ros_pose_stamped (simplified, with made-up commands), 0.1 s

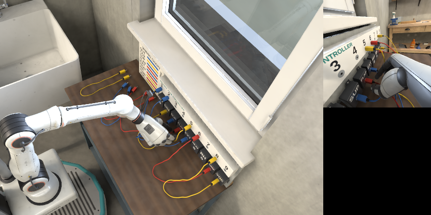R 689 -168 70, 64 -3 -77, -5 -100 0, 8, tips 21 46 177, 22 89 178, 9 61 106, -14 57 94, -31 55 85. Base. Camera 226 -631 1248, 35 43 -83, 83 -56 7
pose: {position: {x: 0.6886, y: -0.1684, z: 0.0704}, orientation: {x: 0.940, y: -0.021, z: 0.340, w: 0.008}}
gripper: {position: 0.0078}
thumb: {thumb_x: 0.0211, thumb_y: 0.0464, thumb_z: 0.1768}
index: {index_x: 0.0217, index_y: 0.0894, index_z: 0.1785}
middle: {middle_x: 0.0087, middle_y: 0.0615, middle_z: 0.1061}
ring: {ring_x: -0.0142, ring_y: 0.0571, ring_z: 0.0941}
little: {little_x: -0.0307, little_y: 0.0551, little_z: 0.0848}
base: {forward: 0.0000, left: 0.0000, turn_left: 0.000}

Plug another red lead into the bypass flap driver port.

pose: {position: {x: 0.6862, y: -0.1686, z: 0.0734}, orientation: {x: 0.940, y: -0.022, z: 0.340, w: 0.007}}
gripper: {position: 0.0101}
thumb: {thumb_x: 0.0211, thumb_y: 0.0434, thumb_z: 0.1768}
index: {index_x: 0.0212, index_y: 0.0894, index_z: 0.1785}
middle: {middle_x: 0.0085, middle_y: 0.0615, middle_z: 0.1061}
ring: {ring_x: -0.0143, ring_y: 0.0567, ring_z: 0.0939}
little: {little_x: -0.0304, little_y: 0.0550, little_z: 0.0851}
base: {forward: 0.0002, left: 0.0000, turn_left: 0.000}
